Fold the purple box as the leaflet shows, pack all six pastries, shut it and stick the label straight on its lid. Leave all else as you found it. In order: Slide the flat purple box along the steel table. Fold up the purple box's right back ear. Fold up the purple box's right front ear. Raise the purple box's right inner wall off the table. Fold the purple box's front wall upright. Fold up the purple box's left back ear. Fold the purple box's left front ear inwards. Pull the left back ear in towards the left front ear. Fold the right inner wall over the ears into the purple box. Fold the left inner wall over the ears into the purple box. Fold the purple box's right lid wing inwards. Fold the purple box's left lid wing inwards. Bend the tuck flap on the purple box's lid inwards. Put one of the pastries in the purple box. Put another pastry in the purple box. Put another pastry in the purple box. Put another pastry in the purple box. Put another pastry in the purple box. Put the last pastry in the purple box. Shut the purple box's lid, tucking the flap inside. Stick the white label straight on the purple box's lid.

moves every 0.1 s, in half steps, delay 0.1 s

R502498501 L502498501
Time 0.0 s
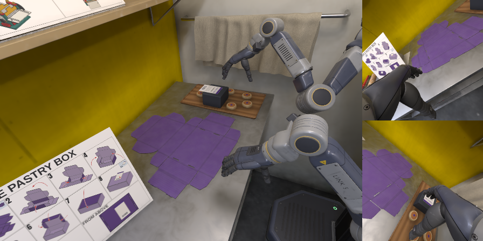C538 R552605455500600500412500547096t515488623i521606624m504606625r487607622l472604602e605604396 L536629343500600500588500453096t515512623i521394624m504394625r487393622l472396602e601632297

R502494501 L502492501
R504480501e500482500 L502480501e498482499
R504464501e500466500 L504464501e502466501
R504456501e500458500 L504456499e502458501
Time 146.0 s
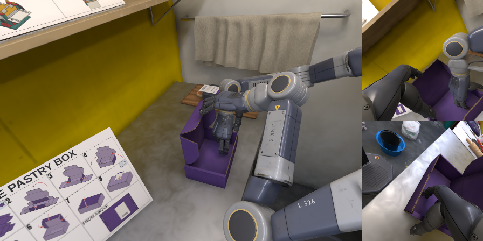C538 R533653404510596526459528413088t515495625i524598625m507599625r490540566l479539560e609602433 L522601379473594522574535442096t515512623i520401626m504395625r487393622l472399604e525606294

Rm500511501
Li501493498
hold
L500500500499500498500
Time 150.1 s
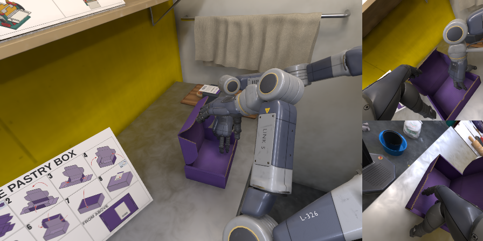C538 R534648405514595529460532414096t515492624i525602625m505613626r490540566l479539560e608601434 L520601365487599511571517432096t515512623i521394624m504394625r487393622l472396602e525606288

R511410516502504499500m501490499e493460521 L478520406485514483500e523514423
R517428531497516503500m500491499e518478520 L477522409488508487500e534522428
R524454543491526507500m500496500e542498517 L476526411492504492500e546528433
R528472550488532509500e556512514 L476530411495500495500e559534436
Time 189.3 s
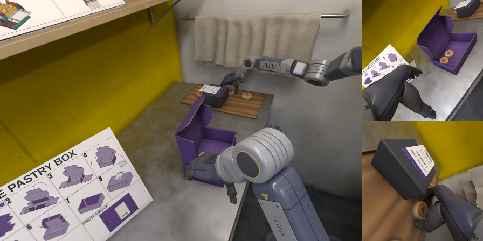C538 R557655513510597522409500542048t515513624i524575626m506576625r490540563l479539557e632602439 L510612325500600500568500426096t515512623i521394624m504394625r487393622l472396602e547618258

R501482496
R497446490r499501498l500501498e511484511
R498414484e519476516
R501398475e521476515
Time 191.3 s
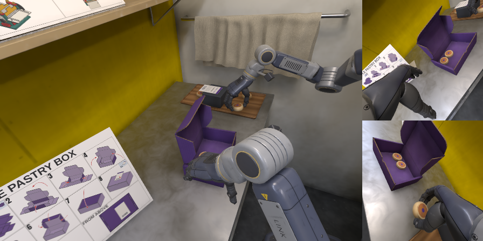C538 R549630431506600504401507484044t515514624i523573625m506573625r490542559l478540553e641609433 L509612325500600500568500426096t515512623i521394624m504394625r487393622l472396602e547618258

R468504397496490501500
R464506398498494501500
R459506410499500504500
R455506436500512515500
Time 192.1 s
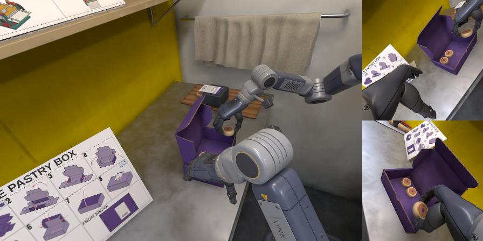C538 R531632399492600501401493490043t515515624i523573625m506573625r490542559l478540553e627616426 L509612325500600500568500426096t515512623i521394624m504394625r487393622l472396602e547618258

R469504507501530525500
R468508505501530525500
R465520508500528523500
R461542511501522518500
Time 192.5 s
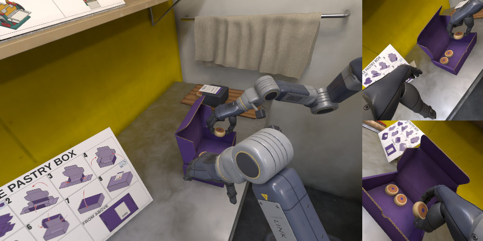C538 R523634400475597505404474513043t515515624i523573625m506573625r490542559l478540553e629623416 L509612325500600500568500426096t515512623i521394624m504394625r487393622l472396602e547618258

R466560511501514512500
R477562508
R489556505e507506488
R497550503
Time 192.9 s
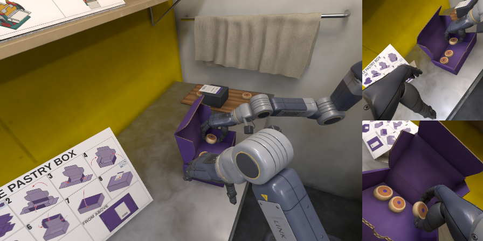C538 R515645402467594508409466523043t515515624i523573625m506573625r490542559l478540553e630628408 L509612325500600500568500426096t515512623i521394624m504394625r487393622l472396602e547618258

R501536502t500503500i500499500m500499500
R504518499t500501500i500499500m500499500
R502506501t500499500i500501500m500501500
R502500501t500497500i500503500m500503500
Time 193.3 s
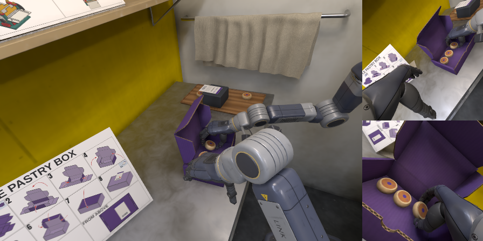C538 R514653402467594508409466523044t515514624i523573625m506573625r490542559l478540553e632629405 L509612325500600500568500426096t515512623i521394624m504394625r487393622l472396602e547618258

Rt500496500i500504500m500504500
Rt500492500i500510500m500510500r500500501l500500501
Rt500491500i500510500m500509500r500498503l500498503
R502500499t500491500m500507500r500498504l501498503
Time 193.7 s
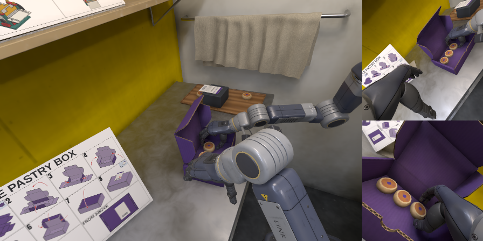C538 R514653402467594509409466523051t515512624i523578625m506578625r490542559l478540553e632629405 L509612325500600500568500426096t515512623i521394624m504394625r487393622l472396602e547618258

Rt500491500m500505500l501498503
Rt500491500m500505500r500500502l501500502
Rm500505500r500500502
Rt500492499m500506500r500500502l500500501
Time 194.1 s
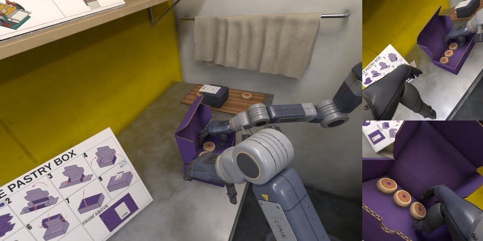C538 R514653402467594509409466523061t515508624i523585625m506582625r490540563l479538557e632629405 L509612324500600500568500426096t515512623i521394624m504394625r487393622l472396602e547618258

Rt500492499r500500502l500500502
Rm500506500
Rt500492500m500506500r500501502
Rt500496500m500503500
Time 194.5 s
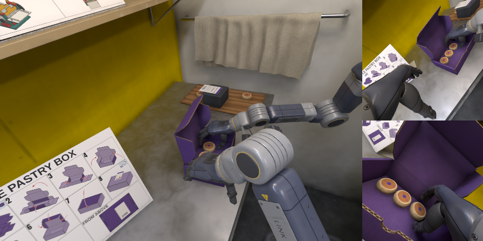C538 R514653402467594508409466523063t515506624i523585625m506584625r490540565l479538559e632629405 L509612325500600500568500426096t515512623i521394624m504394625r487393622l472396602e547618258

Rt500503500i500498500m500499500r500501500
Rt500506500i500497500m500498500r500500497l501501498
hold
Rt499500500i500502500m500501500r500499501l500500501
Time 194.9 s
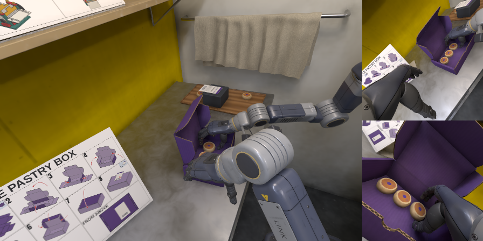C538 R514653402467594508409466523063t516507624i523584625m506585625r490541566l479539559e632629405 L509612324500600500568500426096t515512623i521394624m504394625r487393622l472396602e547618258

Rr500500502l500500502
Rt499497500r500500502
Rt499497500
Rt499497500
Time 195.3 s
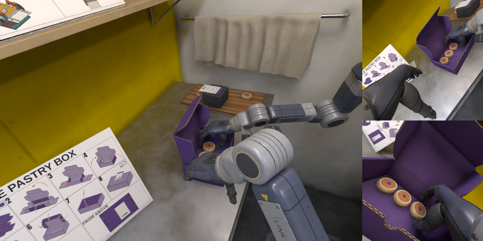C538 R514653402467594508409466523060t515510624i523585625m506585625r490540566l479539560e632629405 L509612325500600500568500426096t515512623i521394624m504394625r487393622l472396602e547618258

Rt499496500
hold
hold
hold
Rt500496500
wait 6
R502498499
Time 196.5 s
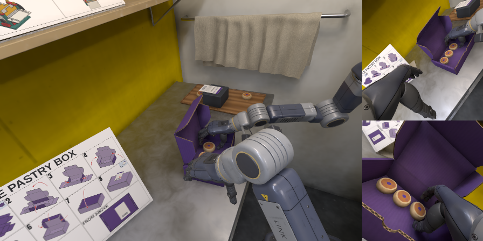C538 R514653402467594508409466523063t515508624i523586625m506585625r490540566l479539560e632629405 L509612325500600500568500426096t515512623i521394624m504394625r487393622l472396602e547618258

R502492499
R502476499
R506454498t500498500i500503500m500504500
R519432495t500499500m500505500e494490522
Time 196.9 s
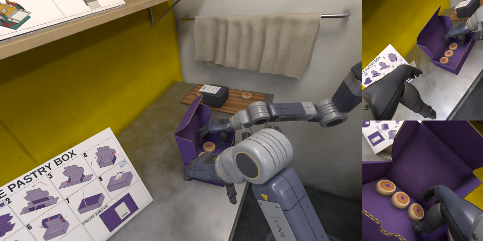C538 R515649402467594509409466523065t515505624i523586625m506585625r490540566l479539560e631628406 L509612325500600500568500426096t515512623i521394624m504394625r487393622l472396602e547618258

R532418489499496498500m500503500
R541430489499488490500
R543454490500480484500
R539476491500474479500
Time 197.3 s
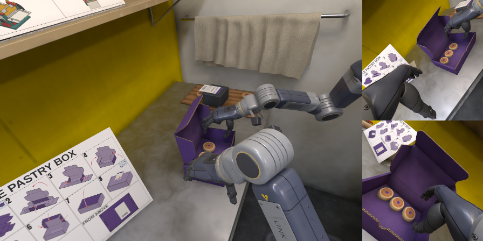C538 R522634400471595506406470517069t515505624i523588625m506589625r490540566l479539560e630626412 L509612324500600500568500426096t515512623i521394624m504394625r487393622l472396602e547618258

R536490494499470475500
R532494495499470475500
R531496498500472477500
R532498497500472477500
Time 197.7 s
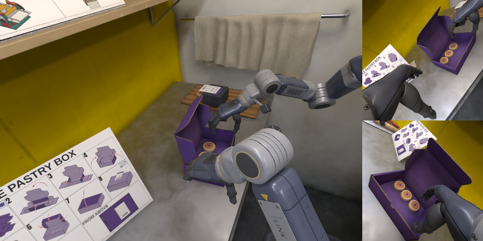C538 R529632399485599502401485499069t515505624i523588625m506589625r490540566l479539560e629619422 L509612325500600500568500426096t515512623i521394624m504394625r487393622l472396602e547618258

R536496505500474477500
R542494526500476479500
R545494550499482482500e519470532
R545494573499492490500e537478523
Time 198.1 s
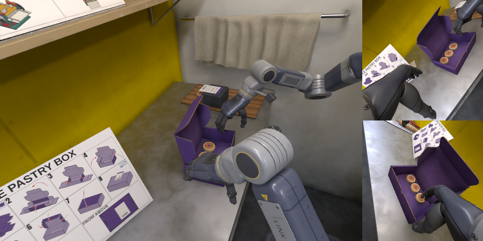C538 R537631401502600502402502479069t515505624i523588625m506589625r490540566l479539560e628613430 L509612325500600500568500426096t515512623i521394624m504394625r487393622l472396602e547618258

R543492590501502496500
R543492596500508500500
R543494596500512500500
R542496594502518501500
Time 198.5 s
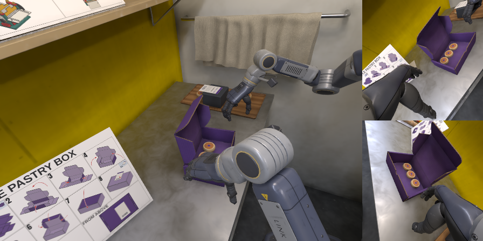C538 R548630422506600501402506479069t515505624i523588625m506589625r490540566l479539560e638610433 L510612325500600500568500426096t515512623i521394624m504394625r487393622l472396602e547618258

R540498595504522501500e543494499
R542498594504524501500e539492500
R544496594505524503500e534496497
R544496594507524502500e530496496
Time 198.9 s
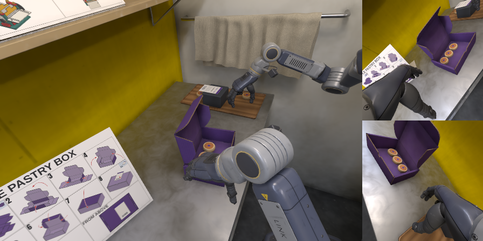C538 R557629444505600503400505496069t515505624i523588625m506589625r490540566l479539560e648609432 L509612325500600500568500426096t515512623i521394624m504394625r487393622l472396602e547618258

R542498594507524502500e525492499
R542498594505524503500
R542496594505526503500
R544496592504526501500
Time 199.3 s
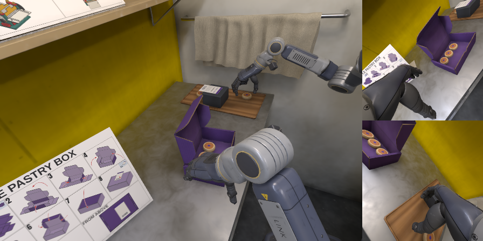C538 R565629463504600505401503512069t515505624i523588625m506589625r490540566l479539560e654608431 L510612325500600500568500426096t515512623i521394624m504394625r487393622l472396602e547618258

R544498594504526501500
R542498594507524502500e511482509
R541500588507522502500e509482510
R533516568504518501500e503496503
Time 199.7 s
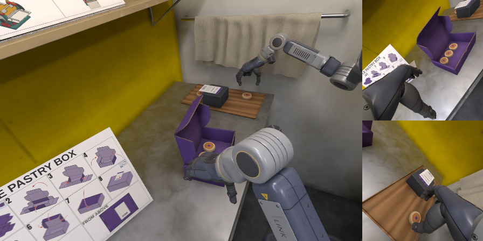C538 R576629487504600508406501533069t515505624i523588625m506589625r490540566l479539560e657605432 L509612325500600500568500426096t515512623i521394624m504394625r487393622l472396602e547618258

R522532542502512501500e499508496
R509522518502506501500
R503506503
hold
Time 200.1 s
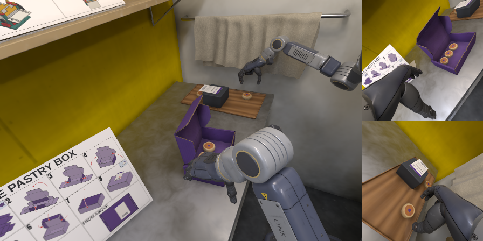C538 R580633495504600509409499541069t515505624i523588625m506589625r490540566l479539560e657605432 L510612325500600500568500426096t515512623i521394624m504394625r487393622l472396602e547618258

hold
hold
hold
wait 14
R494534500
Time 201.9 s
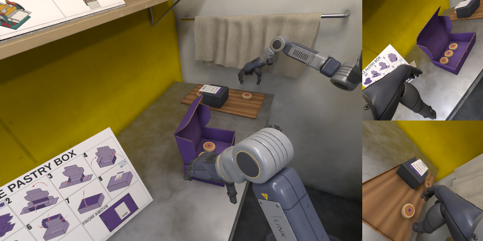C538 R580634495504599510409499541069t515505624i523588625m506589625r490540566l479539560e657606432 L510612325500600500568500426096t515512623i521394624m504394625r487393622l472396602e547618258

R488568503t500503500i500497500m500497500
R490578503t501505500i500498500m500498500r500500499l500500499
R494570502t500504500i500497500m500497500r499500500l500500499
R498554499t500505500i500495500m500495500r500500501l500499500e493512489
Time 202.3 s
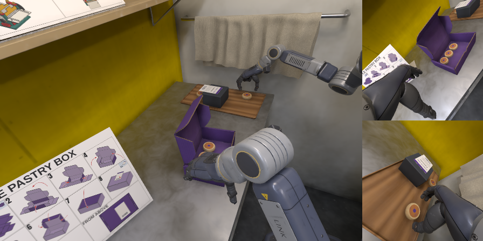C538 R578645496504599509409500541065t515507624i523587625m506587625r490540566l479539560e655610429 L509612325500600500568500426096t515512623i521394624m504394625r487393622l472396602e547618258

R501536498t500505500r500500501l500500501
R504520499i500495500m500495500
R502510499t500504500i500495500m500495500
R499504498t500504500i500495500m500495500
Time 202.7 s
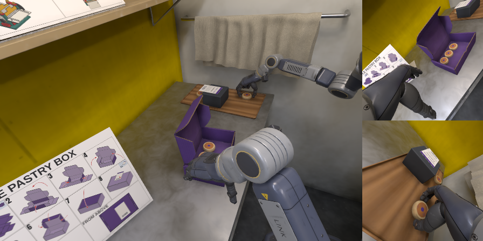C538 R578655496504599509409500541055t515512624i523582625m506582625r490540566l478539560e654612427 L510612325500600500568500426096t515512623i521394624m504394625r487393622l472396602e547618258

Rt500504500i500495500m500495500
Rt500499500i500495500m500501500
Rt500503500i500499500m500499500r500500499l501500499
Rt501506500i500499500m500498500r500500497l501500497
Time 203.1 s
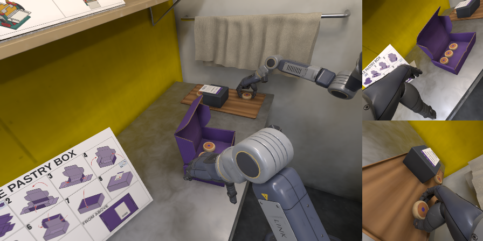C538 R577655496504599510409499541050t515513624i523578625m506579625r490540566l478539560e653612427 L509612325500600500568500426096t515512623i521394624m504394625r487393622l472396602e547618258

hold
Rt501507499i500498499m500497499r500500497
Ri500497499m500496499r500500497l500500497
Rr500500497
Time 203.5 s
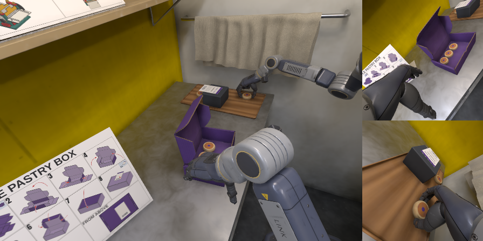C538 R578655496504599510409500541049t515514625i524578625m506579625r490540564l479539557e653612427 L510612325500600500568500426096t515512623i521394624m504394625r487393622l472396602e547618258

Rr500500497
Rr500501498l500501498
R501496498
R501472498
R501438498
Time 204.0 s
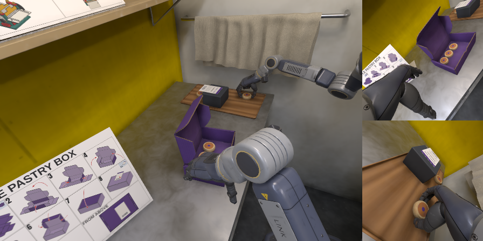C538 R577655496504599509409500541047t515515624i524577625m506578625r490541560l479540554e653612427 L510612325500600500568500426096t515512623i521394624m504394625r487393622l472396602e547618258

R507412496
R512400492e516466527
R505406474498496499500e515468523
R490426449498488499500e508478514
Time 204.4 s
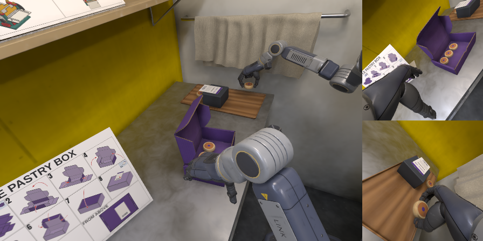C538 R579636495504599510408499540046t515516624i524577625m506578625r490541560l479540554e656607431 L510612325500600500568500426096t515512623i521394624m504394625r487393622l472396602e547618258

R474456426498480499500e502494506
R463486411495476497500e494506500
R455500404495474497500e487510497
R455502404495474497500
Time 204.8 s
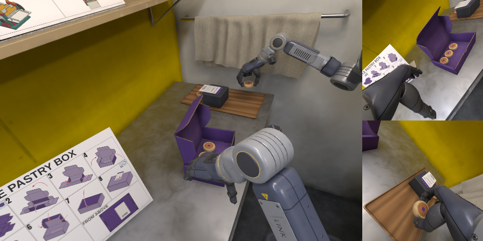C538 R572628478504600508403502526046t516516624i524576625m506578625r490541560l479540554e657606432 L510612325500600500568500426096t515512623i521394624m504394625r487393622l472396602e547618258

R457500404495474497500t499505500i500497501m500497500r500501499
R457500404495472497500
R455502404495472497500e474502505
R455502404494474500500t500506499i499496499m500496499e473500507
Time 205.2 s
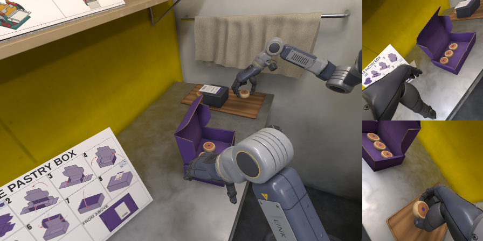C538 R562629457505600506400505505045t515516624i524576626m506577625r490542559l479540554e652608432 L510612325500600500568500426096t515512623i521394624m504394625r487393622l472396602e547618258

R457502404494474500500
R457500404495474497500
R457500404495474497500
R458502406496476499500
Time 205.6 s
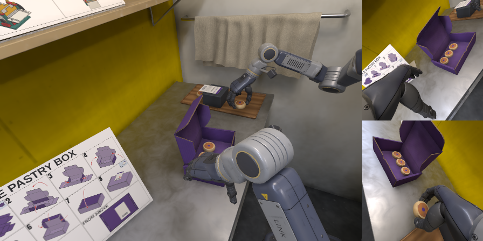C538 R552629436506600503401506485044t515516624i523575625m506576625r490542559l479540554e645608433 L509612325500600500568500426096t515512623i521394624m504394625r487393622l472396602e547618258

R461504403498478499500e454498506
R463504402498478501500e452496505
R463504402498478501500e448498500
R463508402500478500500e441498497
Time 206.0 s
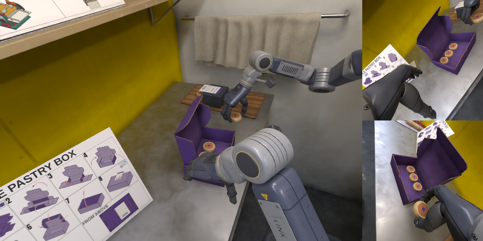C538 R543630414506600502406507467044t515517624i523575625m506576625r490542559l479540554e635608434 L509612325500600500568500426096t515512623i521394624m504394625r487393622l472396602e547618258

R456508423502476499500t501506500e434488501
R446508448501472498500
R445514474503472495500
R448526493503474495500
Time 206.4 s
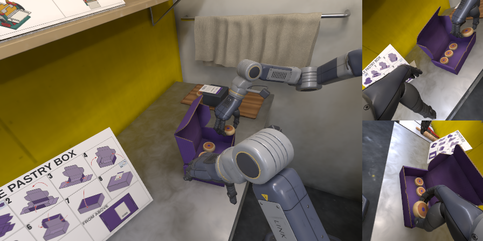C538 R532633399508600505414510449043t515517624i523575625m506576625r490542559l479540554e620605435 L509612325500600500568500426096t515512623i521394624m504394625r487393622l472396602e547618258

R465544501501480498500
R486564502500490500500
R498566501
R502552499
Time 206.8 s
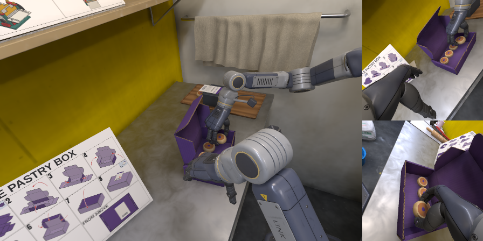C538 R525644399510599507421512439043t515517624i523575625m506576625r490542559l479540554e612605432 L509612325500600500568500426096t515512623i521394624m504394625r487393622l472396602e547618258

R502544499e506512492
R502542499i500498500
R502528499t500502500i500499500m500499500
R502512499t500499500i500501500m500501500
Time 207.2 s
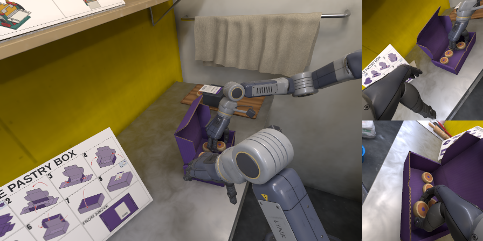C538 R525654399510599507421512440043t515517624i523575625m506576625r490542559l479540554e614608430 L509612325500600500568500426096t515512623i521394624m504394625r487393622l472396602e547618258

Rt500498500i500502500m500502500
Rt500497500i500503500m500503500
Rt500496500i500504500m500504500
R502500499t500493500i500508500m500507500r500500502l500500502
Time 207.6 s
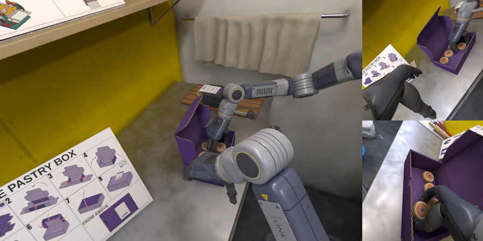C538 R525655399510599507421512440048t515515624i523577625m506578625r490542559l479540554e614609429 L509612325500600500568500426096t515512623i521394624m504394625r487393622l472396602e547618258

Ri500508500m500506500l500499504
hold
Rm500503500r500500502l500499504
R504498501l500500502
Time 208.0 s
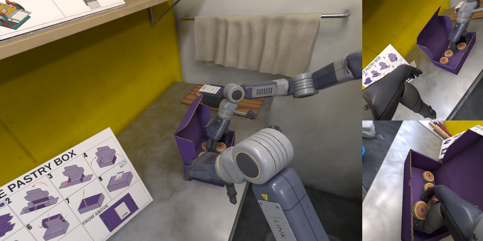C538 R525655399509599507421512440061t515509624i523585625m506584625r490542561l478539557e614609429 L509612325500600500568500426096t515512623i521394624m504394625r487393622l472396602e547618258

Rr500500502
R502500499r499500502l501500501
hold
Rr500500502
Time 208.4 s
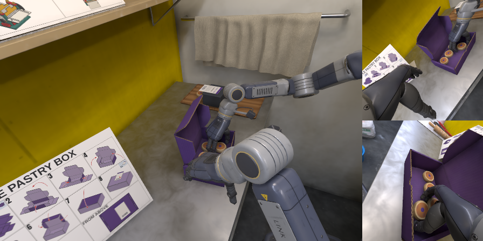C538 R525655399509599507421512440062t515508624i523585625m506586625r490542563l479539559e614609429 L509612325500600500568500426096t515512623i521394624m504394625r487393622l472396602e547618258

hold
Rr500499501
Rm500500501r500499501
hold
Rr500499501
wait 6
Rm500501500
hold
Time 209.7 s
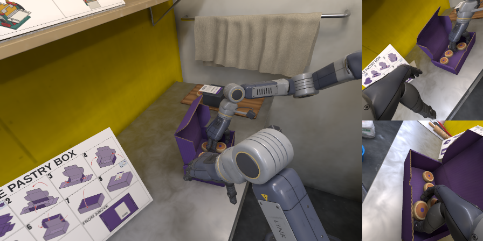C538 R525655399509599507421511440062t515508624i523585625m506585626r490540566l479539559e614609429 L509612325500600500568500426096t515512623i521394624m504394625r487393622l472396602e547618258

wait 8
Rm499501500
hold
hold
R502496501m500501500
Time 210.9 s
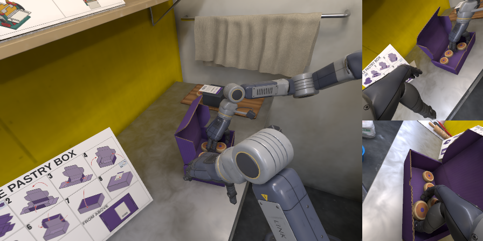C538 R525655399509599507421512440062t515508624i523585625m506586625r490540566l479539559e614609429 L509612325500600500568500426096t515512623i521394624m504394625r487393622l472396602e547618258

R502490501
R502474499m501500500
R501458498t500497500i500503500m501502500
R502436499
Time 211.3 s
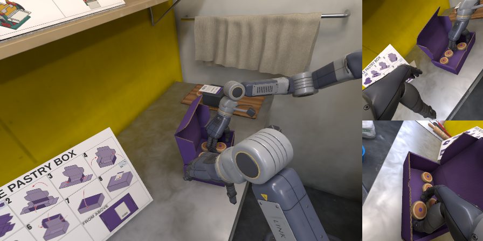C538 R525651400509599507421512440063t515508624i523585625m506586625r490540566l479539559e614609430 L509612325500600500568500426096t515512623i521394624m504394625r487393622l472396602e547618258

R504418499m500502500e485466523
R520420499499504502500
R537436498497508503500
R547460504497510503500
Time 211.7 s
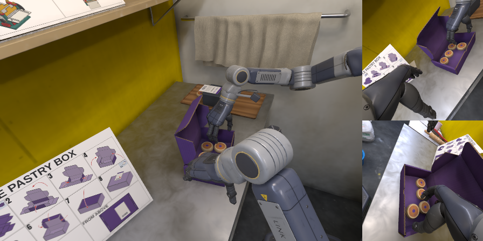C538 R527637399509599506420511440068t515505624i523588625m506588625r490540566l479539559e613603434 L509612325500600500568500426096t515512623i521394624m504394625r487393622l472396602e547618258

R551480511497512505500
R551486534497520505500
R549482559497530505500e566512500
R544476577497534505500
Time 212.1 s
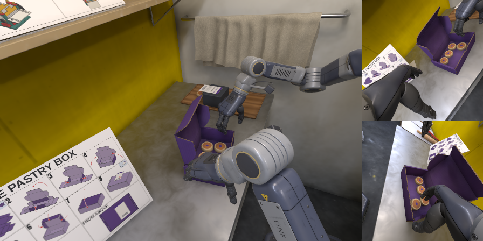C538 R537631403505600503414506450068t515505624i523588625m506588625r490540566l479539559e625607434 L509612325500600500568500426096t515512623i521394624m504394625r487393622l472396602e547618258

R537474583499534504500
R533474584499534502500
R531476583499534502500
R530476581501534502500e536494503
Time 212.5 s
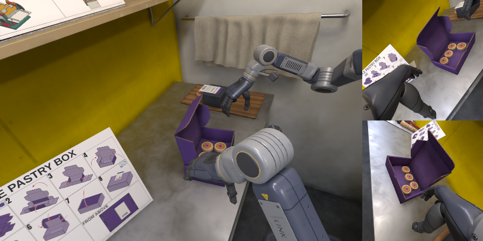C538 R546625421502600501403502474068t515505624i523588625m506588625r490540566l479539559e637608434 L510612325500600500568500426096t515512623i521394624m504394625r487393622l472396602e547618258

R531476576501532502500e533490506
R525480562501524502500
R517486541501516502500
R510492520501508502500
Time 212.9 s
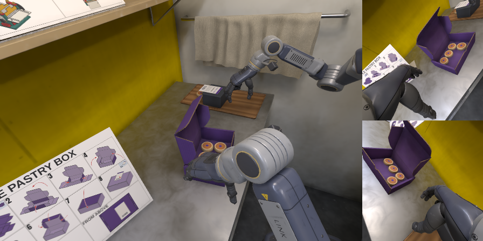C538 R552620438500600500400500498068t515505624i523588625m506588625r490540566l479539559e644607434 L510612325500600500568500426096t515512623i521394624m504394625r487393622l472396602e547618258

hold
R501500498500500500500
hold
hold
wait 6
